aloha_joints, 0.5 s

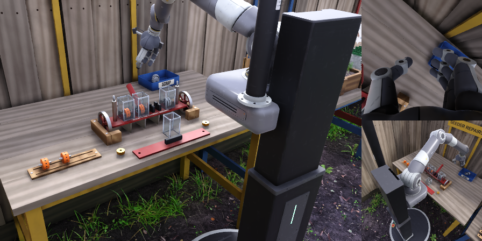R joints -21 62 -36 72 48 50 3, 839 61 180, 37 17 -92, 61 -78 10, 47, tips 0 -36 176, 30 34 178, 0 34 178, -30 34 178. Torso joints 898. Base. Camera -634 756 719, 74 -48 -47, -52 -85 4
[-0.372, 1.082, -0.620, 1.251, 0.846, 0.869, 0.044, 0.31, 0.000, -0.036, 0.176, 0.030, 0.034, 0.178, 0.000, 0.034, 0.178, -0.030, 0.034, 0.178, 0.898, 0.000, 0.000, 0.000]

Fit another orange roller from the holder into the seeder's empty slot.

[-0.545, 0.967, -0.629, 1.361, 0.610, 1.029, -0.096, 0.31, 0.000, -0.036, 0.176, 0.030, 0.034, 0.178, 0.000, 0.034, 0.178, -0.030, 0.033, 0.178, 0.898, 0.000, 0.000, 0.000]
